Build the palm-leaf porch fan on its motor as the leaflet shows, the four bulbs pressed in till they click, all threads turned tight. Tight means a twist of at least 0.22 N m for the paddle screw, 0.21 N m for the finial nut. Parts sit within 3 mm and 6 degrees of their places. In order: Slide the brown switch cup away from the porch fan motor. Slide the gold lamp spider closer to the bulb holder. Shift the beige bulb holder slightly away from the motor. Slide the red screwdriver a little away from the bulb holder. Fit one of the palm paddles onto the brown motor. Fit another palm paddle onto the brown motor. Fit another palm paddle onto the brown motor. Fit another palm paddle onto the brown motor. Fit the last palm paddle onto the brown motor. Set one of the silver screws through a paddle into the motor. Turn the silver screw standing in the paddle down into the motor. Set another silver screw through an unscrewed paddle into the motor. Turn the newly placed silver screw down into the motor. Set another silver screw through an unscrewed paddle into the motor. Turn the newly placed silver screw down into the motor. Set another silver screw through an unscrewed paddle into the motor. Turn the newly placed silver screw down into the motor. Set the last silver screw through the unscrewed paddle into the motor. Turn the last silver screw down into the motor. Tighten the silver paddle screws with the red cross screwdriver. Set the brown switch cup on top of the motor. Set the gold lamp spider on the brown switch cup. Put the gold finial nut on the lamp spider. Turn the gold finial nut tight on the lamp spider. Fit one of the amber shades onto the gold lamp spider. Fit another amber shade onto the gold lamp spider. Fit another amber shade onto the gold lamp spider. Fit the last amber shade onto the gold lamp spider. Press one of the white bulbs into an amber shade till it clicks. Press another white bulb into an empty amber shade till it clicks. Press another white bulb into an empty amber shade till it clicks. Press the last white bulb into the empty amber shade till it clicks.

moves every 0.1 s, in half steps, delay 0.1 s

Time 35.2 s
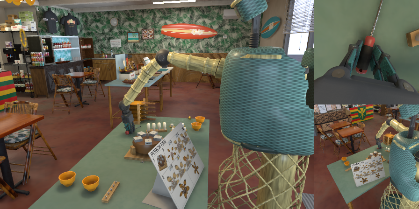C516 R443676687514596523586500449032e512531652

R500498500501500501490
R500498497500500500490
hold
R500500500
hold
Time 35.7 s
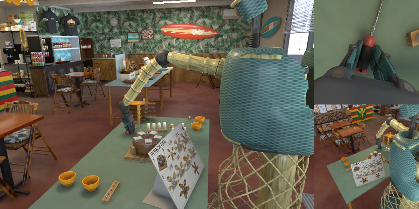C516 R443676688514596523586500449032e512530652

hold
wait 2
R499488504501504499500
R495482509501508499500
R491484516500520500500
R488494522500534500500
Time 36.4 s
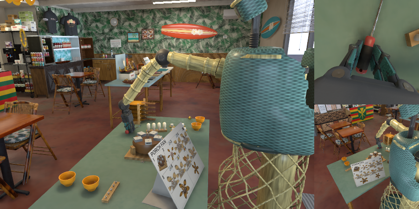C516 R443674689515596523583500445032e512531653

R487500526500540500500
R484500526500540500500e503536517
R487500523500532503500
R491506519500524503500
R495510512500514500500
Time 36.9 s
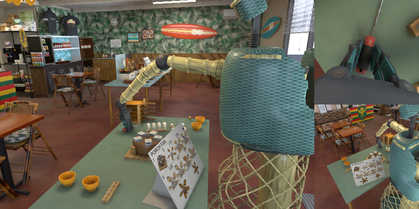C516 R439674696521596516560500420032e512540656

R497512503
R497506500
R500500500
hold
hold
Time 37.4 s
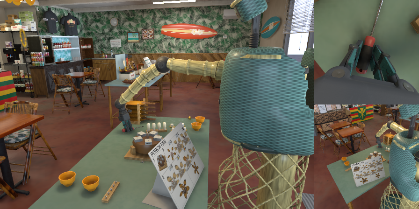C516 R438676697522596515557500418032e512543656

R500500500500500500522
hold
hold
hold
hold
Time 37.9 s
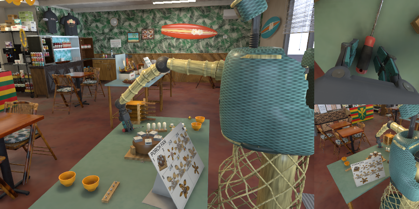C516 R438676697522596515557500418054e512543657

hold
R496476496
R491456492
R491450492
R494456495
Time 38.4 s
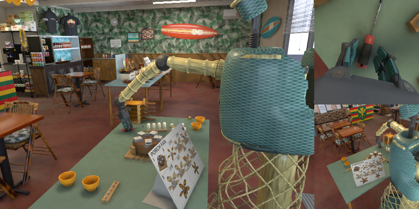C516 R437669696522596515557500418054e512538655

R496442499
R499420501e514436502
R500394500e520420502
R501380499e523414496
R500384497e524420495
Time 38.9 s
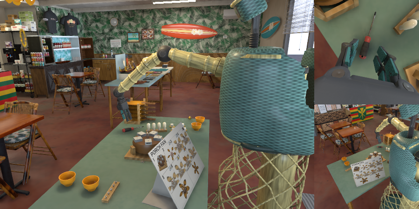C516 R437645696521597515557500418054e516519655

R499398499e523434496
R499426501e515456498
R501454501e510474498
R500480500e504490498
Re500498500
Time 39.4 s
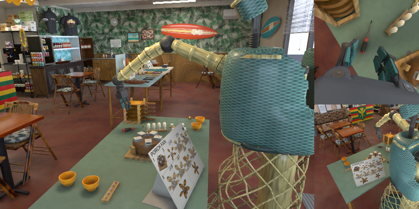C516 R437628696521597515557500418054e520508654

hold
hold
hold
hold
B496500500
B484500500
